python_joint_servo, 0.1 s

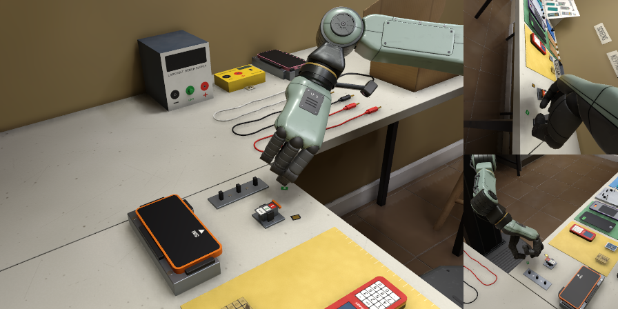R joints 36 3 96 39 -74 -100, 553 -195 33, 37 -28 -89, 62 78 1, 5, tips 22 39 129, 24 74 131, 8 52 89, -14 49 80. Torso joints 738. Camera 893 336 461, -36 -77 -52, -89 46 -6
arm.servo_j([0.633, 0.057, 1.669, 0.672, -1.288, -1.741])
arm.gripper.move(0.005)
arm.move_thumb(0.022, 0.039, 0.129)
arm.move_index(0.024, 0.074, 0.131)
arm.move_middle(0.008, 0.052, 0.089)
arm.move_ring(-0.014, 0.049, 0.080)
torso.move(0.738)

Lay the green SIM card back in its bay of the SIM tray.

arm.servo_j([0.635, 0.143, 1.591, 0.649, -1.410, -1.623])
arm.gripper.move(0.004)
arm.move_thumb(0.022, 0.040, 0.129)
